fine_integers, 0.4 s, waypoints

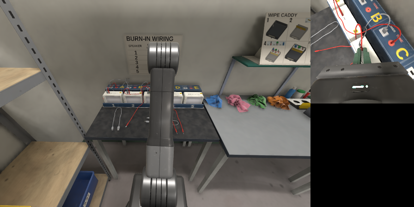R 686 78 138, 25 58 -78, 92 -39 1, 6. Base. Head 3 38. Camera -83 4 623, 79 4 -62, 5 -100 0
68624,7803,13841,-22172,-14691,-7941,626,0,0,0,521,6623

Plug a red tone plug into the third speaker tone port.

68606,7842,12903,-22231,-14720,-7803,0,1,5,3,517,6623
